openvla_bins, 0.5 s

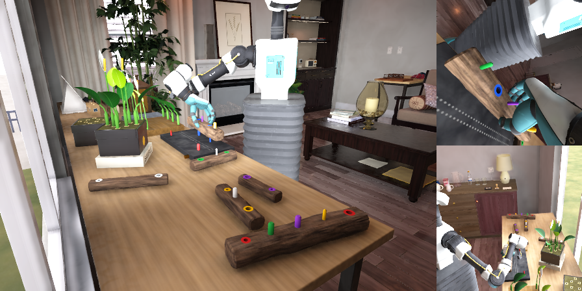R -64 -95 1192, 21 98 -7, 88 -16 45, 44, tips 15 16 124, 21 75 125, 4 75 125, -12 68 120, -28 71 109. Base. Camera 383, -2 -95 -32

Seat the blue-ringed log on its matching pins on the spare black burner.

128 133 129 127 128 127 78 128 128 128 128 128 128 128 128 128 128 128 128 128 128 128 128 128 128
